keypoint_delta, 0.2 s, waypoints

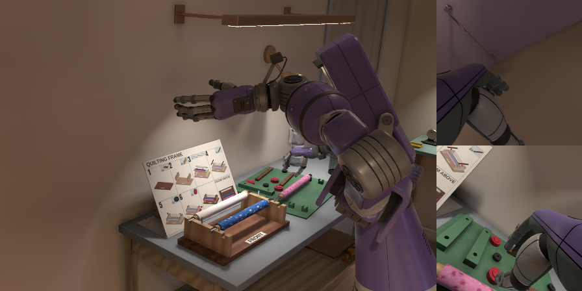R 334 682 1847, -29 94 20, -78 -35 52, 38, tips 15 20 125, 21 73 126, 4 73 126, -12 74 121. L -40 216 1073, -76 0 65, 63 -28 73, 96, tips 15 12 123, 21 -106 124, 4 -106 125, -13 -107 122. Base. Camera 805, 1 30 95, 100 -4 0

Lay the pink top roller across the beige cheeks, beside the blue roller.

R528529540506501496498499500t500500500i500500500r500500500 L500500500500500500500500500 B500500500
